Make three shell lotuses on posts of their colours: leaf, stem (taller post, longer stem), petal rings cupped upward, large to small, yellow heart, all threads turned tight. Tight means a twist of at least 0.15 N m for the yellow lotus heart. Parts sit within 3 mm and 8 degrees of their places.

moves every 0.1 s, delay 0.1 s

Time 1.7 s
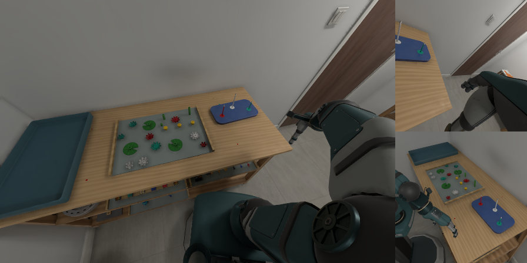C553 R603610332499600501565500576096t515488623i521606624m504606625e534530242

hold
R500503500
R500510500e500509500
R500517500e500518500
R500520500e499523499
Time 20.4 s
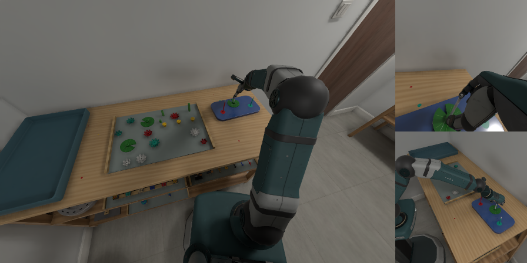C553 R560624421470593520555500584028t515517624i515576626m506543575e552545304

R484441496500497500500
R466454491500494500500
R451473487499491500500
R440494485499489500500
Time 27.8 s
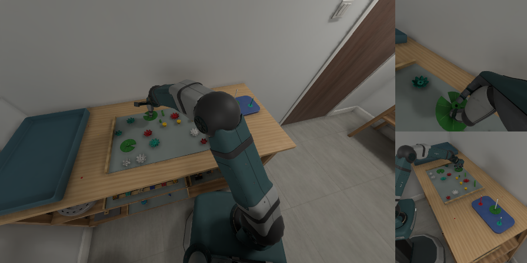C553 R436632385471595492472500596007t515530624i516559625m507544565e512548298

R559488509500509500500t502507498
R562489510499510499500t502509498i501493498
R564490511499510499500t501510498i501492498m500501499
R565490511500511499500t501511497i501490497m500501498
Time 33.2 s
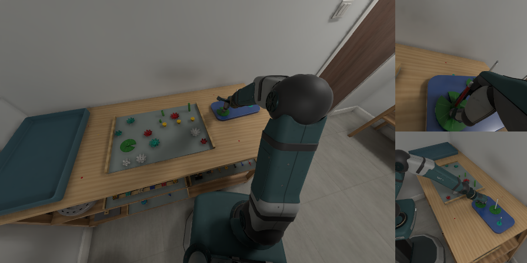C553 R541643401473596511538500592007t516530624i516559626m507544565e546540298

Rt500499500i500501500
Rt500497500i499503500
Rt500495500i499505500
Rt500485500i500518499m500499503
Rt499487500i500520499m500498504
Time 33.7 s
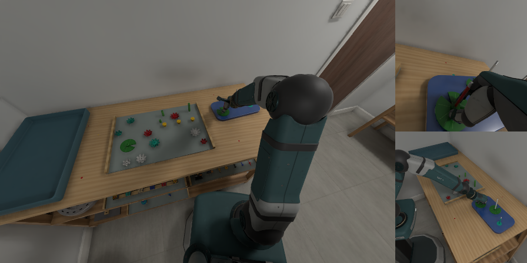C553 R541643401473596511538500592011t516527625i515562626m507544565e546540298

Rt499489499i500518498m500500507
Rt499497500i500504500m500501506
Rt500501500i500497501
Rt500504500i500494501m500500502
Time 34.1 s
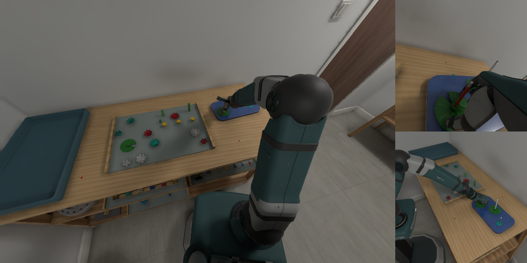C553 R541643401473596511538500592033t515514624i515581625m507544572e546540298

Ri500499500
Rt500509499i500495499
Rt500513498i501490498m500500497
Rt500512498i501488498
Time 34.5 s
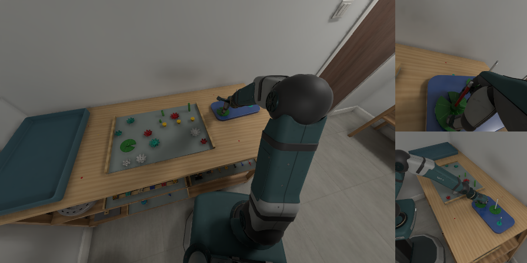C553 R541643401473596511538500592023t516521624i515575625m507543574e546540298

Rt500494501i500503501m500500501
hold
hold
R500498500
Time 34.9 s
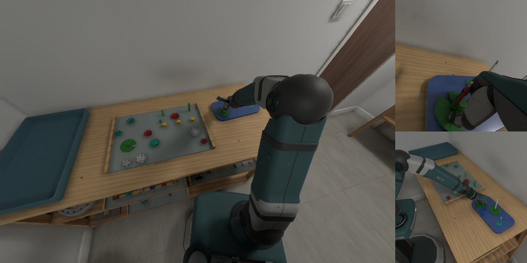C553 R541643401473596511538500592022t516521624i516573625m507543573e546540298

R500492500
R500483500
R500473500
R500464499
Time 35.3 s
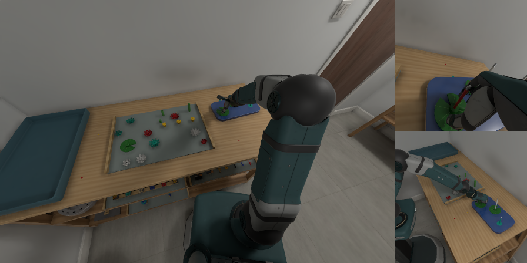C553 R541638401473596511538500592027t515518624i515576626m507543574e546538294

R499454499
R495447498500499500500
R483447493500497500500
R469453487500494500500
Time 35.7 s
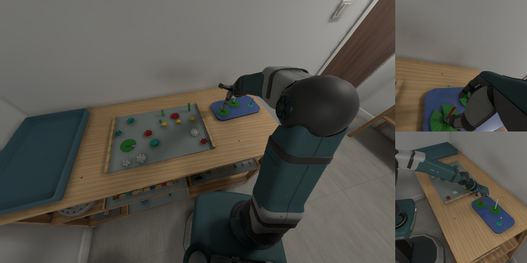C553 R540619401473596511538500593027t515518624i515576626m507543574e545534284

R455470480500491500500
R445489476499488500500
R440504475499486499500
R438510475499486499500
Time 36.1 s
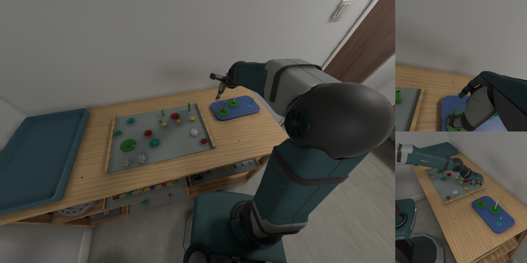C553 R521609392472596507525500597027t516518624i515576626m507543574e542531276

R438513474500485499500
R438514473500485499500
R437514473500485499500
R437513473499484499500
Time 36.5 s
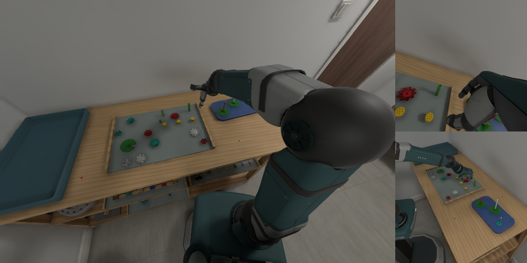C553 R498614382473596502504499600027t516518624i515576626m507543574e538531274

R437514473500484499500
R437514473500484499500
R436514472500484499500
R436514472500484499500
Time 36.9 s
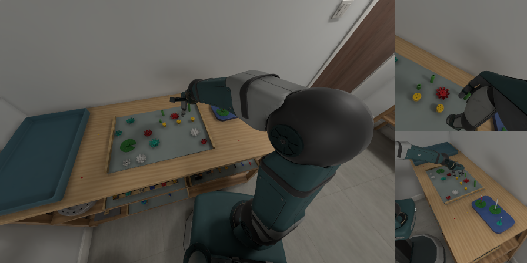C553 R473619371476597496481500598027t516518624i515576626m507543574e533532276

R437514472500484499500
R437514472500485499500
R437514472500485499500
R437514472501485499500
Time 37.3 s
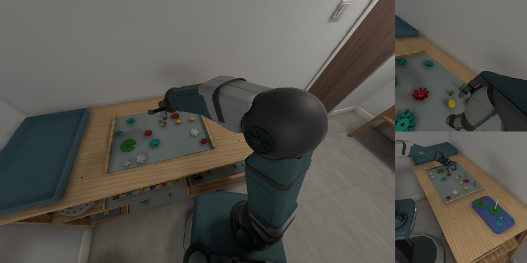C553 R452624362480598492463500593027t516518624i515576626m507543574e526534279

R438514472501486500500
R439514471501487500500
R443514473500489500500
R450514477500491500500
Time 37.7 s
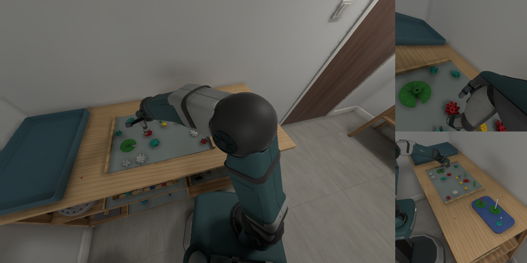C553 R425630350484598489443500582027t516518624i515576626m507543574e511541283

R460515481500493501500
R469515485500495501500
R479514489500496501500
R487511494
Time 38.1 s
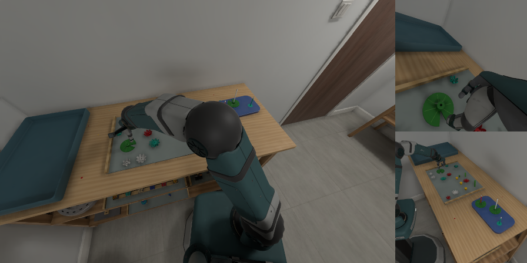C553 R410636343485598487436501577027t516518624i515576626m507543574e503546285

R493507496
R497505498
hold
hold
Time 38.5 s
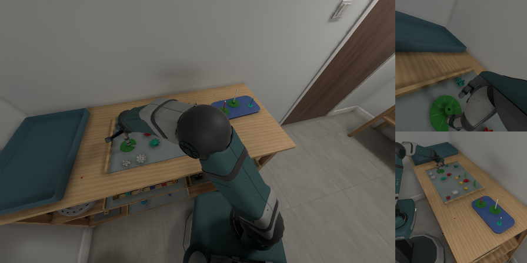C553 R408638342485598487435500576027t516518624i515576626m507543574e502547285

hold
R499507499t500506500i500495500
R498513498500499500500
R498516498t500506500i500495500
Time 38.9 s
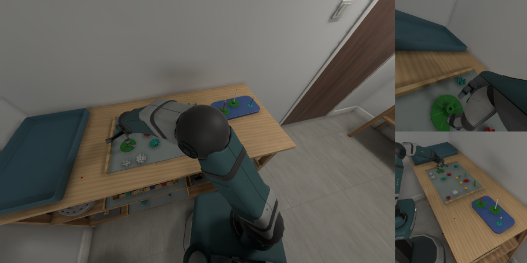C553 R407641342485598487435500576021t516522624i515572626m507543574e500548285

R499513499
R499510499t500507499i500493499m500500499
R499506499t500502499i500497499m499500500
R499503499t499499500i499500500
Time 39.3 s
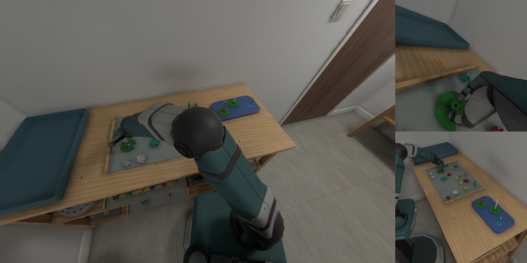C553 R407646341485598487435500576012t516527624i516566625m506543573e499549286

R500501500m500500501
hold
Ri500501500
hold
Rt500502500i500498500
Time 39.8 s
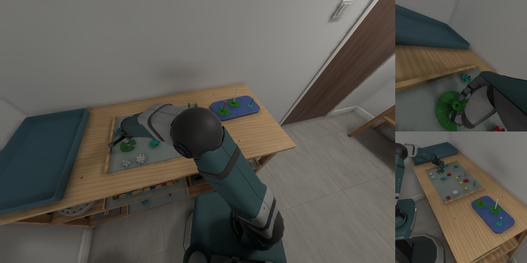C553 R406646341485598487435500576016t515525624i515569625m506543574e499549286

Rt500505500i500496500
hold
Rt500504500i500495500
Rt500504500i500495500
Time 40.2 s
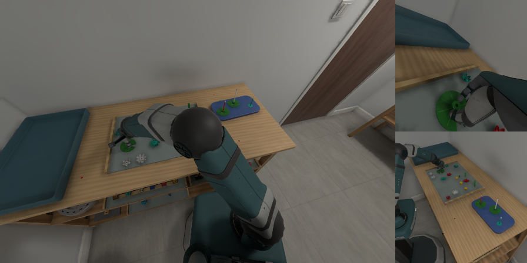C553 R407646341485598487435500576010t515529624i515565625m506543574e499549286

Rt500499500i501495500
Ri501495500
Rt500504499i500497499
Rt501510498i501493498m500500498
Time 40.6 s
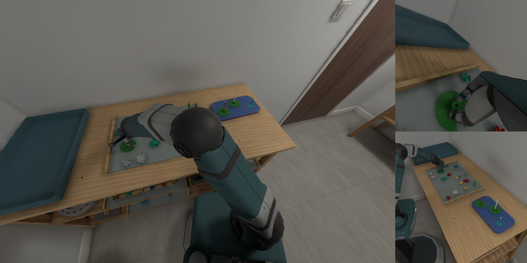C553 R406646341485598487435500576009t515528624i516561626m506543574e499549286

Rt501515496i501489496m500500497
Rm500500497
Rt501508498i501493498m500500497
Rt501505499i501496499m500500497
Rm500500497
